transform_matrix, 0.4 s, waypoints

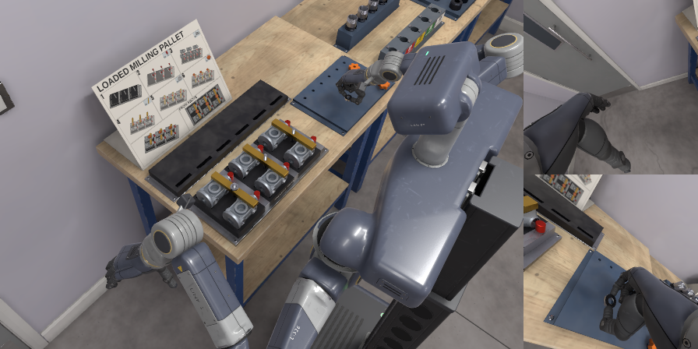R 374 -479 66, 0 0 -100, 98 -21 0, 11, tips 18 27 107, 18 63 108, 6 44 67, -10 42 60, -22 40 55. L 403 438 272, -13 7 -99, -93 -35 10, 96, tips 15 12 123, 21 -106 124, 4 -106 125, -13 -107 122, -28 -104 102. Base. Camera -4 662 1215, 31 -50 -81, -83 -56 3
right matrix: 0.209 0.978 -0.003 0.374 0.978 -0.209 -0.003 -0.479 -0.004 -0.002 -1.000 0.066; gripper: 0.011; thumb: 0.018 0.027 0.107; index: 0.018 0.063 0.108; middle: 0.006 0.044 0.067; ring: -0.010 0.042 0.060; little: -0.022 0.040 0.055
left matrix: 0.336 -0.932 -0.135 0.403 -0.936 -0.347 0.067 0.438 -0.110 0.103 -0.989 0.272; gripper: 0.096; thumb: 0.015 0.012 0.123; index: 0.021 -0.106 0.124; middle: 0.004 -0.106 0.125; ring: -0.013 -0.107 0.122; little: -0.028 -0.104 0.102
base: 0.000 0.000 0.000

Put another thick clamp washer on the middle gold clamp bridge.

right matrix: 0.112 0.994 -0.001 0.397 0.994 -0.112 -0.003 -0.379 -0.003 -0.001 -1.000 0.084; gripper: 0.000; thumb: 0.018 0.030 0.105; index: 0.019 0.058 0.106; middle: 0.006 0.044 0.065; ring: -0.010 0.042 0.058; little: -0.022 0.041 0.053
left matrix: 0.336 -0.932 -0.135 0.403 -0.936 -0.347 0.067 0.438 -0.109 0.103 -0.989 0.272
